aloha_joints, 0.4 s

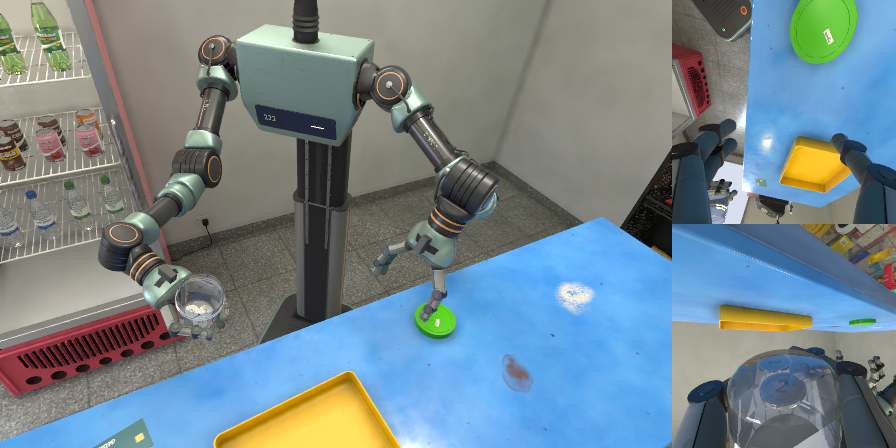R joints 51 -11 49 61 -75 -167, 697 86 103, 20 93 -31, -98 20 -4, 18, tips 0 -21 144, 12 12 144, -12 16 144. L joints 31 50 103 -110 109 77, 525 388 135, 26 -28 -92, 55 83 -9, 104, tips 0 62 146, 12 -60 147, -12 -60 147. Torso joints 932. Camera 1053 408 718, -73 -22 -64, -32 95 5
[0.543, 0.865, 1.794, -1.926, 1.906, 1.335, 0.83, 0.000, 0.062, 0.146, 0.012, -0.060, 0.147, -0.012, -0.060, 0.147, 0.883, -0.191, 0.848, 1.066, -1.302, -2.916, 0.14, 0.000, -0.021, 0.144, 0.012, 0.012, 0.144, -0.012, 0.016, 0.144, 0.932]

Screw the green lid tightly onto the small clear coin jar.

[0.364, 1.015, 1.785, -1.962, 1.891, 1.432, 0.83, 0.000, 0.062, 0.145, 0.012, -0.060, 0.147, -0.012, -0.061, 0.147, 0.931, -0.195, 0.788, 1.016, -1.347, -2.921, 0.02, 0.000, 0.001, 0.135, 0.012, 0.003, 0.141, -0.012, 0.002, 0.141, 0.932]
